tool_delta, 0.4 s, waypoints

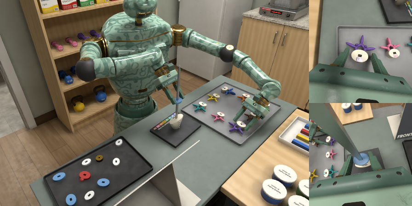R 96 572 829, 49 73 -48, -70 0 -71, 45. L 408 722 836, -61 73 -30, -44 0 90, 65. Base. Camera 1503, -1 58 81, 100 1 0

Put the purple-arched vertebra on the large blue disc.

R444500559500500499490 L499499501500500500476 B500500500
